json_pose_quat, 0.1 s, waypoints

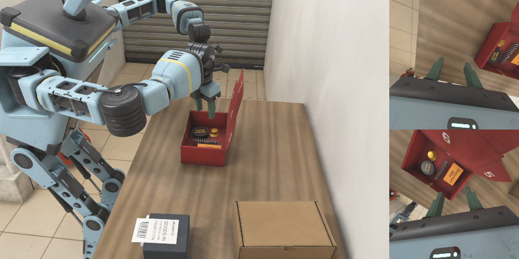R 533 -90 211, 10 13 -99, 75 -66 -2, 50. L 477 235 152, 1 -5 -100, 11 -99 5, 50. Base. Camera 604 -1030 799, -9 81 -58, 99 12 1
{"right": {"position": [0.533, -0.090, 0.211], "rotation": [0.041, -0.909, -0.409, -0.072], "gripper": 0.050}, "left": {"position": [0.477, 0.235, 0.152], "rotation": [0.026, 0.998, 0.055, 0.005], "gripper": 0.050}, "base": [0.000, 0.000, 0.000]}

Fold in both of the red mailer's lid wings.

{"right": {"position": [0.561, -0.167, 0.244], "rotation": [0.060, -0.852, -0.516, -0.060]}, "left": {"position": [0.503, 0.221, 0.169], "rotation": [0.037, 0.996, -0.086, 0.013]}, "base": [0.000, -0.001, 0.000]}
